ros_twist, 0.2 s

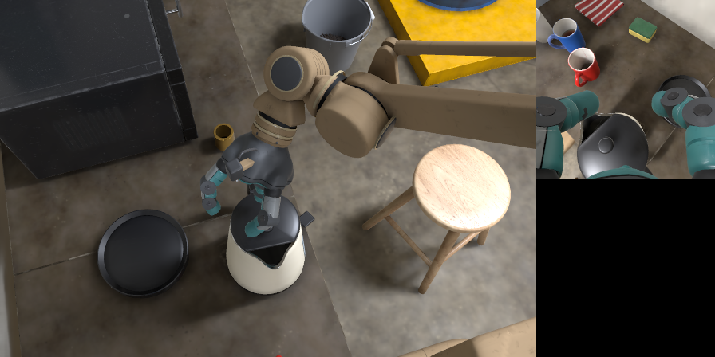R 430 461 1169, -49 54 -69, 87 33 -37, 89, tips 0 -38 120, 33 19 120, -76 44 115. Camera 139 506 1890, 41 -13 -90, -29 -96 0

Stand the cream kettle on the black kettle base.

twist: {linear: {x: 0.187, y: 0.063, z: -0.038}, angular: {x: 0.01, y: 0.01, z: 0.01}}
gripper: {position: 0.086}
thumb: {thumb_x: 0.000, thumb_y: 0.000, thumb_z: 0.000}
index: {index_x: 0.000, index_y: 0.000, index_z: 0.000}
middle: {middle_x: 0.005, middle_y: -0.002, middle_z: 0.002}
